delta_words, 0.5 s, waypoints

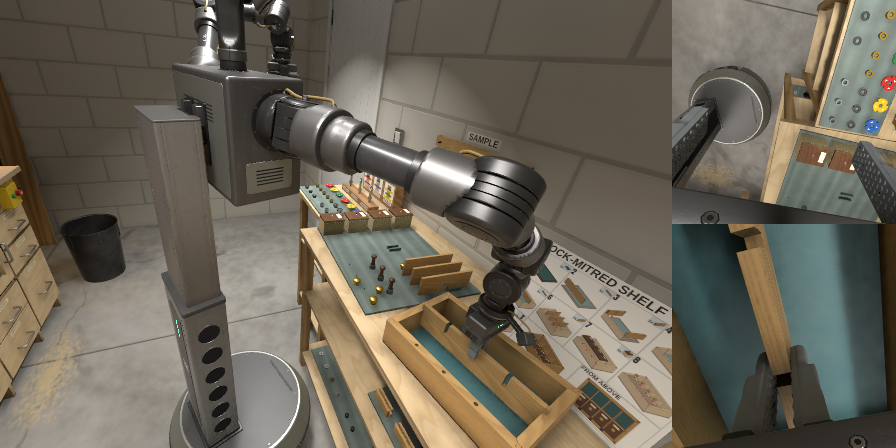R 379 575 500, -1 100 0, -85 -1 -53, 12. L -211 147 1368, 0 100 0, 94 0 35, 110. Base. Camera 1519, 4 47 88, 100 -8 0

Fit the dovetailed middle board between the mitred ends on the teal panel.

R down 16 tipaway 0 close 12 L left 1 B500500500
